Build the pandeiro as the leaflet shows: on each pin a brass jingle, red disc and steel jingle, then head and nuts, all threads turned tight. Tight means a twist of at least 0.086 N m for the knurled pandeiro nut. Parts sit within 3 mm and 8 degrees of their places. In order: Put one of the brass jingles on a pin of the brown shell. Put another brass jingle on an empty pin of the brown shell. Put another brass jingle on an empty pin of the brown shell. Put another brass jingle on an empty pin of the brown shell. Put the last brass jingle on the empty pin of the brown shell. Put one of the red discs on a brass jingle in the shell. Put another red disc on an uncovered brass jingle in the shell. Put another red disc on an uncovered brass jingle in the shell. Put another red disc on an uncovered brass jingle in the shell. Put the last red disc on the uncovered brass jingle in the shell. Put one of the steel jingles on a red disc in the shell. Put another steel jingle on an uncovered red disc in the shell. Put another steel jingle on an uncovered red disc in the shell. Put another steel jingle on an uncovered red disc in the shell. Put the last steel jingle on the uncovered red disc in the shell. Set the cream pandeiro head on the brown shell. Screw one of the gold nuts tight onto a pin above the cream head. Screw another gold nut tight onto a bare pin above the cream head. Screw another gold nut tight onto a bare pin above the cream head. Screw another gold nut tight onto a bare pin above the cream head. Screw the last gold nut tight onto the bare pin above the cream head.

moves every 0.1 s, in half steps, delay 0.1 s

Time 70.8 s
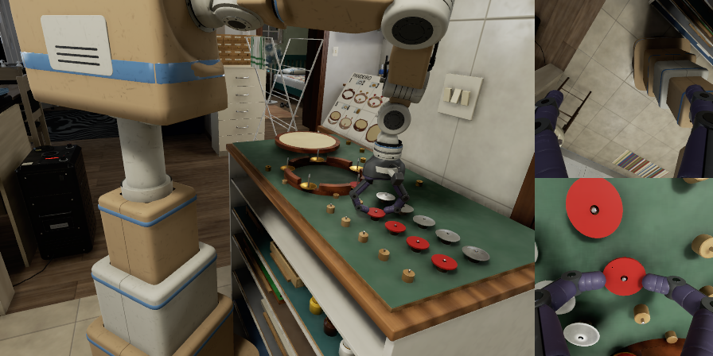C523 R566595416500600500400500502034t500475630i500525630e552487379 L381511541500600500588500453126t500575646i500426647e337422508

R491448505500498500500t500506497i500490496
R481438514500496500500t500507497i500489496
R461450537500490500500i500488496
R440470557500484500500t500508497i500487495
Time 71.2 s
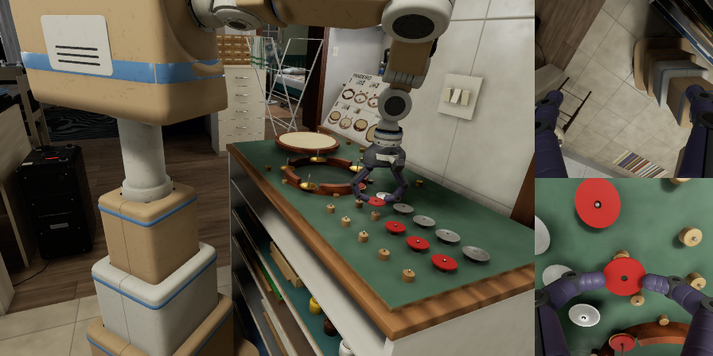C523 R564586418500600500400500500034t500475630i500525630e551485376 L381511541500600500588500453126t500575646i500426647e337422508

R425486576498478501500t500509496i500486494
R416494583498476501500t500508497i500487495
R409498587501476502500t500507497i500489496e529516598
R412500582501476502500i500490496e523512606
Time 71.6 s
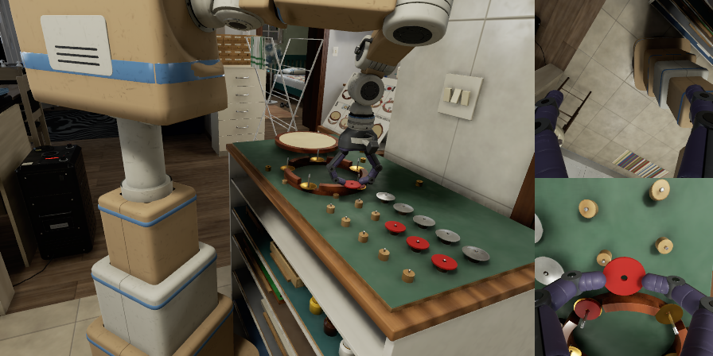C523 R548583434500600500401500484034t500475631i500525631e556488391 L381511542500600500588500453126t500575646i500426647e337422508

R417498581500478500500t500506497i500491496
R423498573500480500500t500505498i500492497
R441496555501484502500i500493497
R463498532501490502500
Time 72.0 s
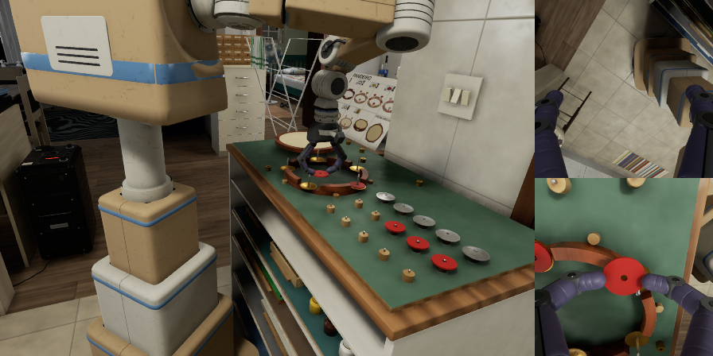C523 R532583450500600500405500470034t500475630i500525631e558491412 L381511542500600500588500453126t500575646i500426647e337422507

R481498514
Rt500504498
hold
hold
